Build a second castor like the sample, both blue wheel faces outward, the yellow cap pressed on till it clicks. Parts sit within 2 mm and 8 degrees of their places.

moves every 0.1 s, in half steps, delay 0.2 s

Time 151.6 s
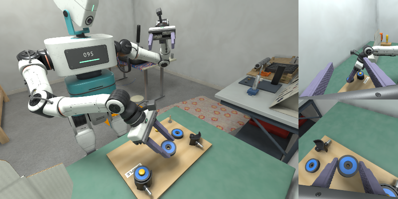C531 R517606346562578503467529410058e403566362 L512527408491523403401504511084e523571518

R490480522534508498500 L506534460490508513500
R490478522534506498500 L504536461490508513500
R490478522535506495500 L502538464490506513500
R489478520536508497500 L501542467489504516500
R489476520536508497500 L498544470489504516500
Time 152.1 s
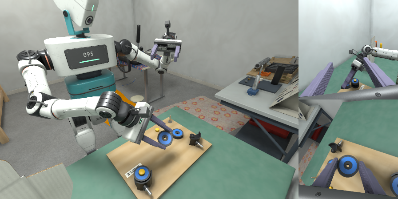C531 R514600352565572524462558427058e402567361 L514536396479513403402493520084e519582512

R490476522536508497500 L499544472489504514500
R490476522536506497500 L495544474489502514500
R489476520535506495500 L494546476489500514500
R489474520535508495500 L492548482489498514500
R489474520536508497500e491528509 L491548484487498515500
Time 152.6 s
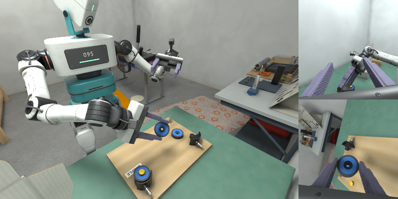C531 R512593358570559541460579454058e399570361 L513548388476500403405481524084e509596507

R490474517536506497500 L492550486487498515500
R491476519536506497500 L490550487489496514500
R491476519536508497500 L487550490491496515500
R490474517535508495500 L488550492489496516500
R490472517535506495500 L487550495489494514500
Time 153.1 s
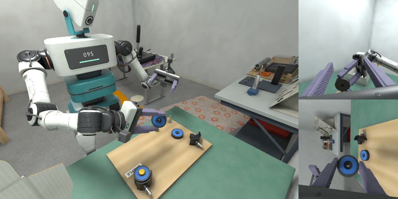C531 R509587363575540553460591487058e395577363 L510562384479485403407471525084e492609505

R490472517536506497500 L488548497490494513500
R489474516534506498500 L488542497492494512500
R491476515533506496500 L490534498493496510500
R492480512527506497500 L492526497495498509500
R495486509519504498500 L495520498496498506500
